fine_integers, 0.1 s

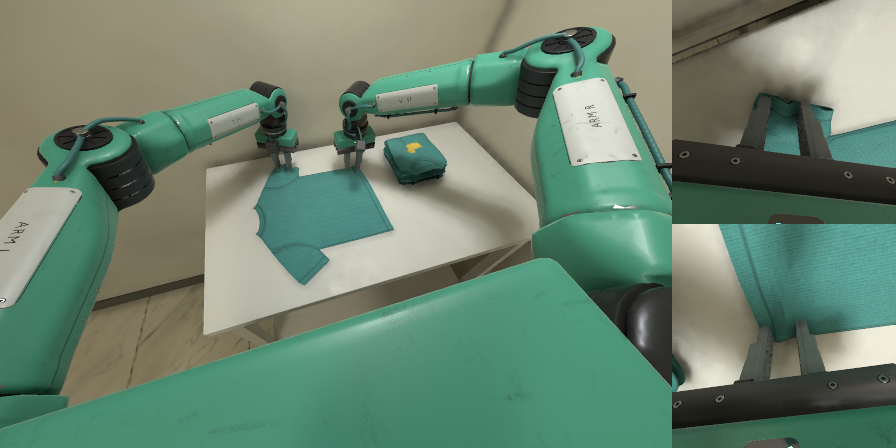R 665 -239 14, 1 -1 -100, 1 100 -1, 24. L 731 -28 14, -1 0 -100, -49 -87 0, 28. Camera 124 -22 530, 54 -16 -82, -29 -96 0
66536,-23908,1424,154,31364,-103,2383,73122,-2805,1447,30368,-7962,-102,2755

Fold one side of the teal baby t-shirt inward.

66528,-23654,1100,149,31372,-93,1983,73083,-2782,1133,30365,-7962,-121,2355
